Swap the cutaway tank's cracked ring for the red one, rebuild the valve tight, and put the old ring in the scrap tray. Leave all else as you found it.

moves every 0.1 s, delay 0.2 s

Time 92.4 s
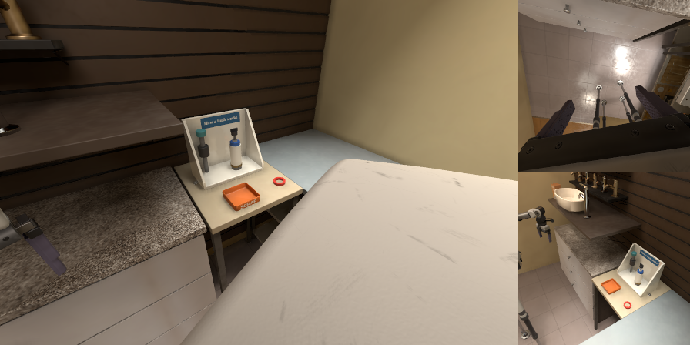C532 R422568282500600500555500584110e418540197 E444532

hold
R500498500
R500491500e500491500
R500483500e500482500
R500475500e500476500
R500472500e500475501
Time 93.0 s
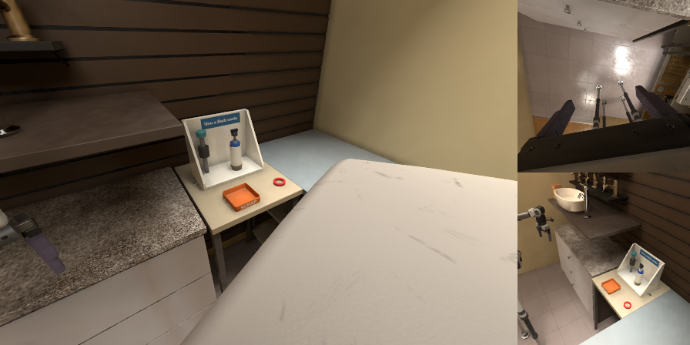C532 R422567282500600500555500584110e418541197 E444532

R500473500e500475501
R500475500e500476500
R500477500e500477500
R500478500e500478500
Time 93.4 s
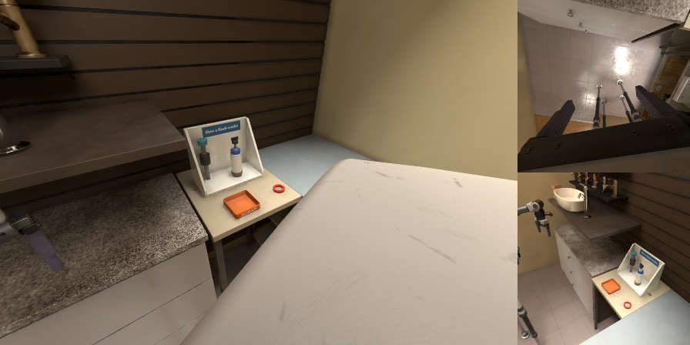C532 R422566282500600500555500584110e418541198 E444532

R500482500e500480499
R500490500e499485498
hold
R500500500
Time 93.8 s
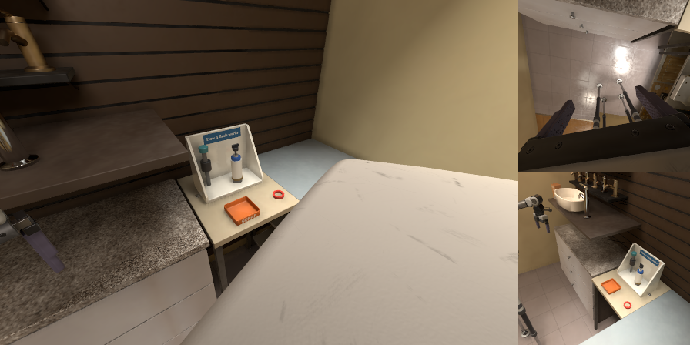C532 R422567282500600500555500584110e418541198 E444532

hold
hold
hold
B501500498
B503498492
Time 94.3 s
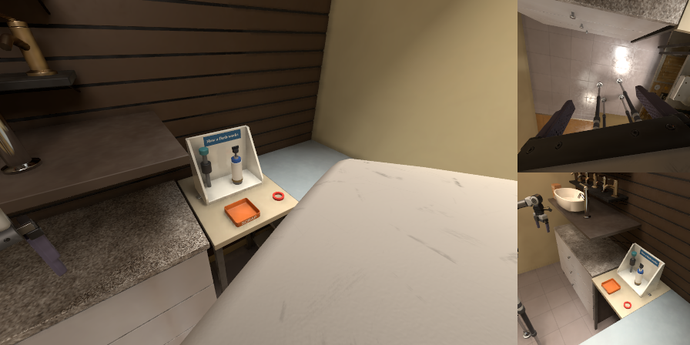C532 R422568282500600500555500584110e418540197 E444532

B506497484
B509495475
B512493467
B514491459
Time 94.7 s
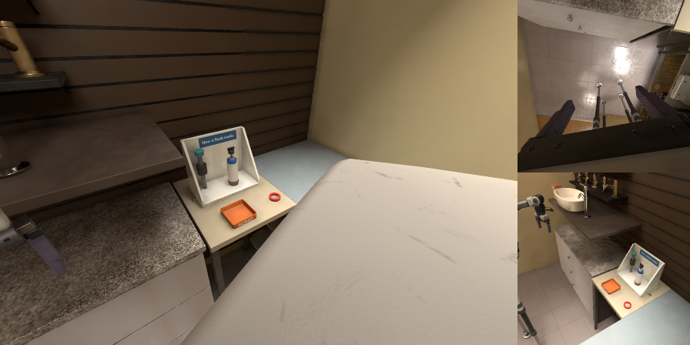C532 R422568282500600500555500584110e418540196 E444532

B517489451
B519488444
B522486438
B523485433
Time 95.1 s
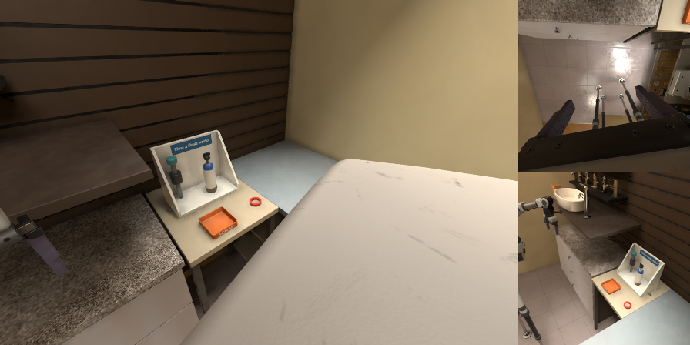C532 R422568282500600500555500584110e418540198 E444532

B525484428
B526483423
B528482419
B529481417
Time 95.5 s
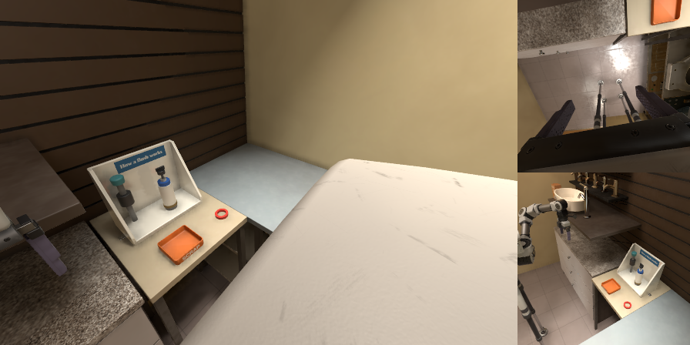C532 R422568282500600500555500584110e419540193 E444532

B529481415
B529480414
B529480413
B529480414
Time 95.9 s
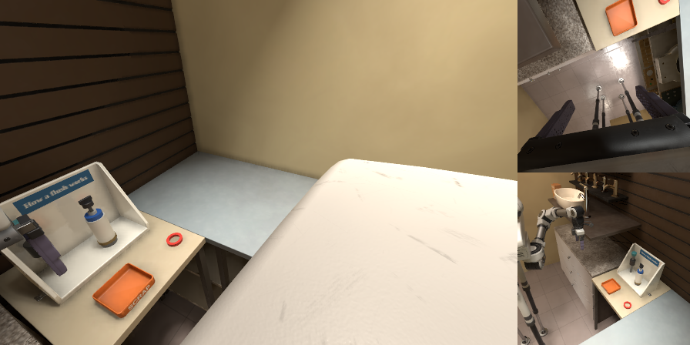C532 R422568282500600500555500584110e419540192 E444532

B529481416
B528482419
B527483422
B525484426
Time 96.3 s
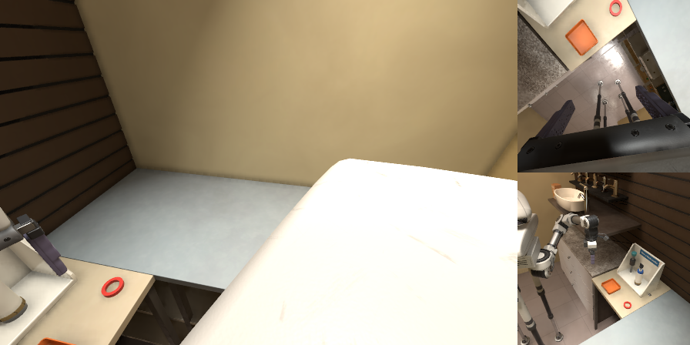C532 R422568282500600500555500584110e419540192 E444532

B524485431
B522486436
B520487442
B518489449
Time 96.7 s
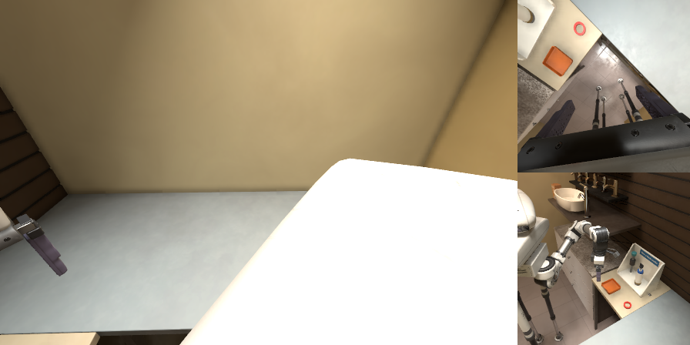C532 R422568282500600500555500584110e419540193 E444532

B516491456
B513492464
B510494472
B507496481
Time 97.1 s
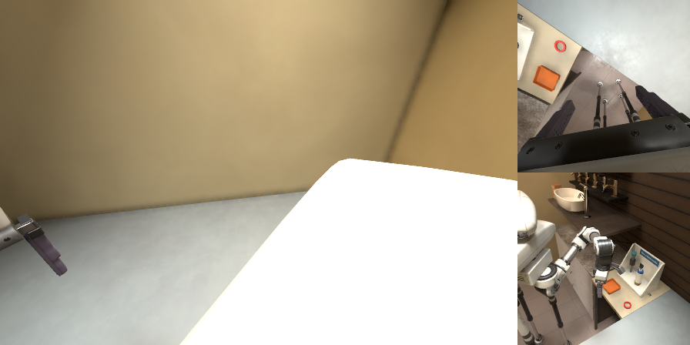C533 R422568282500600500555500584110e419540195 E444532

B504498489
hold
hold
hold
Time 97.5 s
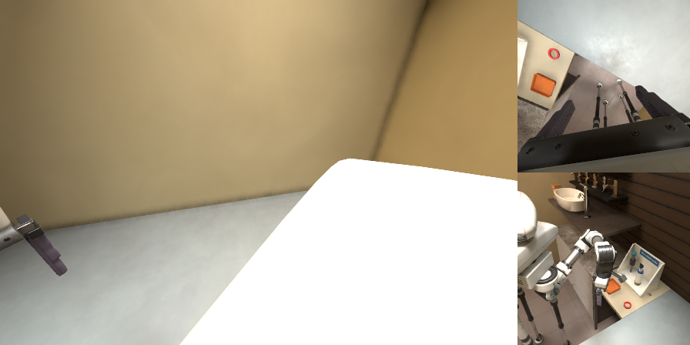C532 R422568282500600500555500584110e418540197 E444532

hold
hold
E504500
E520501
E545502
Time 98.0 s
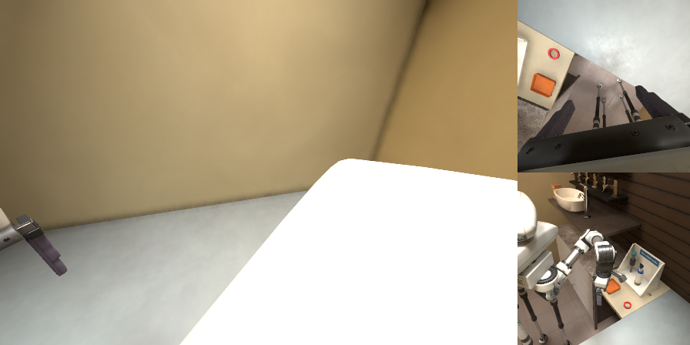C532 R422568282500600500555500584110e418540197 E444532

E575503
E605504
E631504
E652505
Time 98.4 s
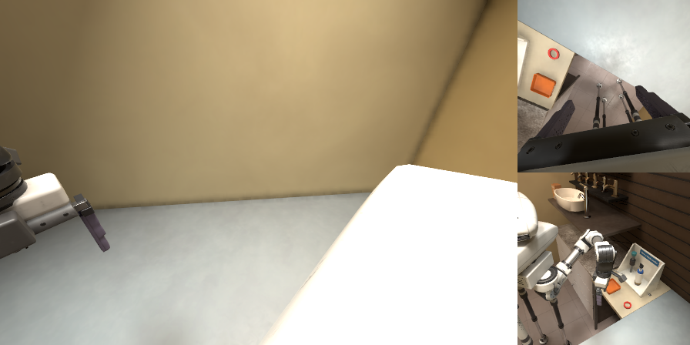C533 R430568292500600500566500575110e414540209 E452533

E667506
E676506
E677506
E670506
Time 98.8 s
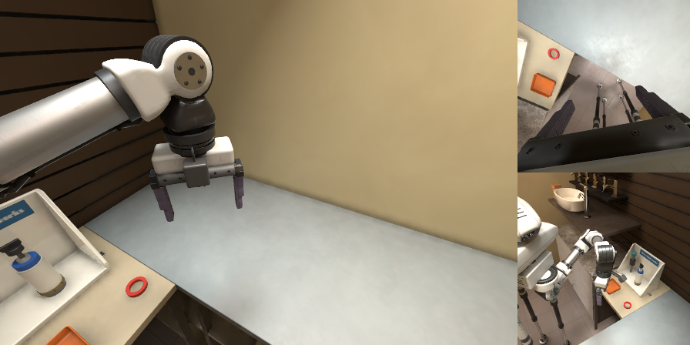C534 R484567322500600500598500518110e420540267 E490534

E656506
E636505
E611504
E580503
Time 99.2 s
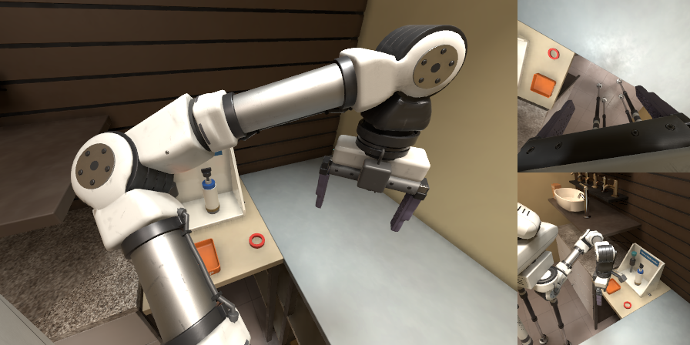C535 R541567315500600500590500457110e456539307 E526535

E548502
hold
hold
hold
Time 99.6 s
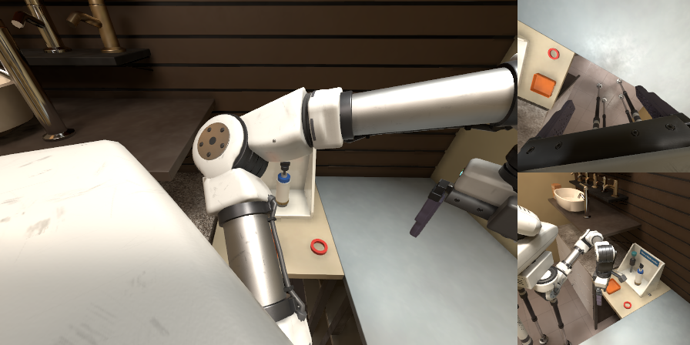C536 R571567292500600500566500425110e491539319 E549536

hold
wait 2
R493501510500492500460
R486503521500483500460
R480507536500472500460
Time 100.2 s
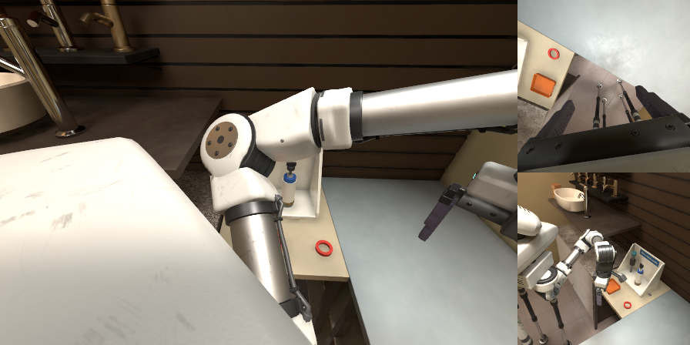C536 R572567291500600500565500424110e492539319 E550536

R479511546500464500500
R479513552500460500460
R480514553500460500460
R480514553501460500460e479510495
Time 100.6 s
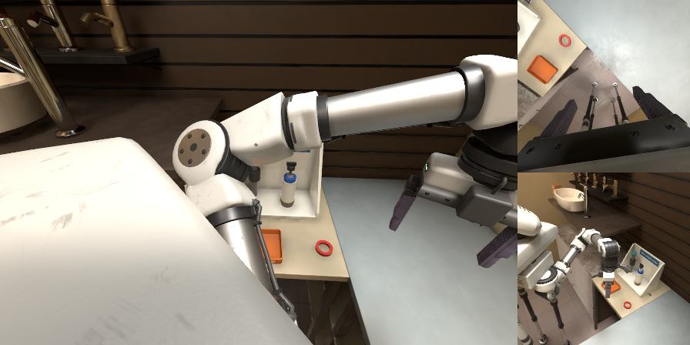C536 R565569303500600499587500451093e481541316 E550536

R481514553501460500470e484510497
R482514553501461500500e487505495
R482514554501463500500e490500494
R482514554501464500500e494500496
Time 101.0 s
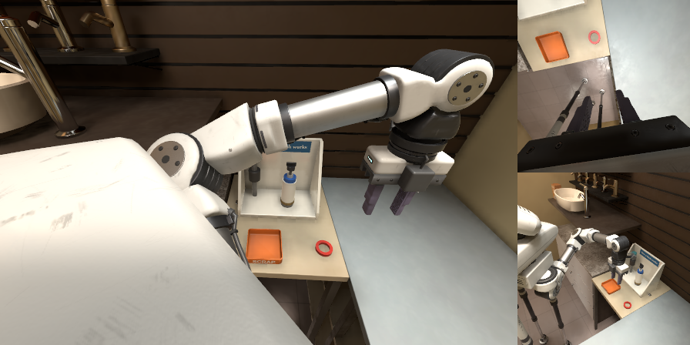C536 R557575325500600499600500506036e472544313 E550536

R482514554500464500500e497500498
R483514554500465500500
R483513554501466500500
R484513554501468500500
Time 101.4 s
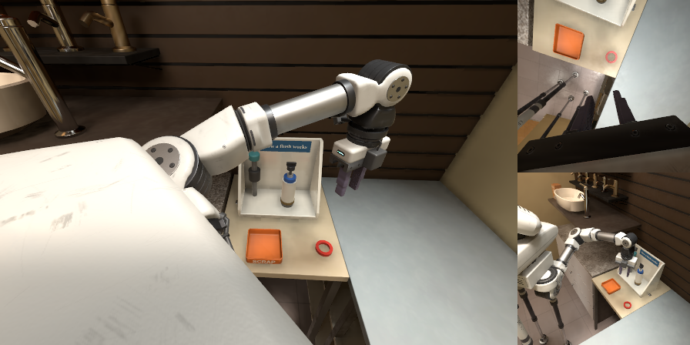C536 R550581346500600499584500555034e469544312 E550536

R484513554501469500500
R484512554501471500500
R484512554501473500500
R484511554501475500500
